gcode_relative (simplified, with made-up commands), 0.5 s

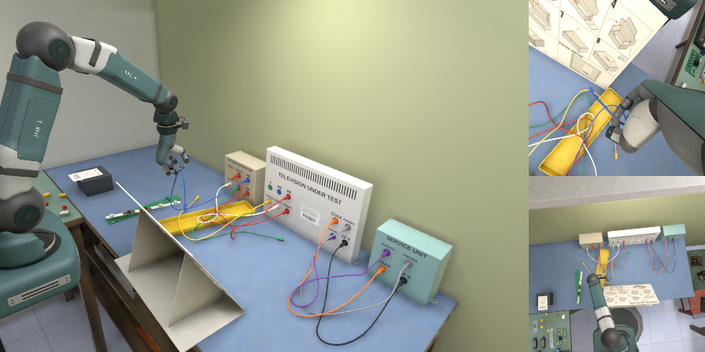R 529 118 242, 60 -13 -79, -77 18 -61, 0, tips 18 38 106, 19 51 108, 7 45 63. Base. Camera 16 -795 720, 63 65 -43, 73 -68 5

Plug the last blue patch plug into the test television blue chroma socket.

G91 G1 X44.6 Y-18.7 Z-32.0 A-0.6 B1.9 C3.8 S0.0
